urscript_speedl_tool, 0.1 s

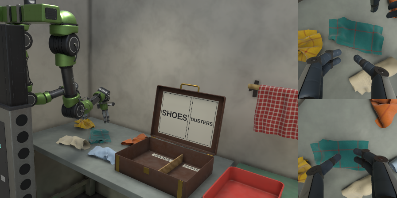R -290 611 1839, 15 99 7, 37 1 -93, 30, tips 0 -24 146, 12 23 147, -12 23 146. L -452 601 1869, 34 93 12, 36 -1 -93, 30, tips 0 24 145, 12 -23 146, -12 -23 146. Base. Camera 1532, 1 23 97, 100 -5 0

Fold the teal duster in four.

speedl(in_tool([0.053, -0.027, 0.007, -0.07, -0.02, 0.45]), a=5) # right
rq_move(195) # right
set_thumb([0.000, 0.000, 0.000]) # right
set_index([0.000, 0.000, 0.000]) # right
set_middle([0.000, 0.000, 0.000]) # right
speedl(in_tool([0.002, 0.026, -0.003, -0.08, 0.04, 0.43]), a=5) # left
rq_move(194) # left
set_thumb([0.000, 0.000, 0.000]) # left
set_index([0.000, 0.000, 0.000]) # left
set_middle([0.000, 0.000, 0.000]) # left
set_base([0.000, 0.000, 0.00])
